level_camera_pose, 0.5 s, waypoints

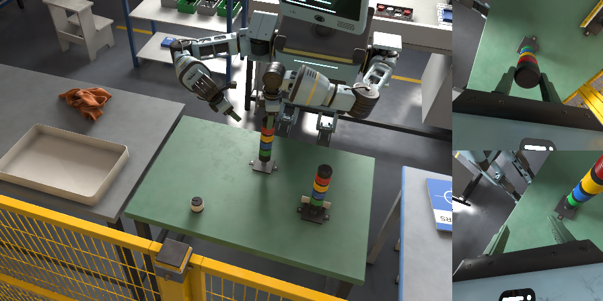R 38 1061 1248, 53 81 25, 43 0 -90, 78. L 170 1008 1136, 0 100 0, 1 0 -100, 49. Base. Camera 2063, 1 72 70, 100 -1 0
R509765562553581525543500410078 L543752534500600500501500400049 B500500500

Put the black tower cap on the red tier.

L542753534500600499516499401060
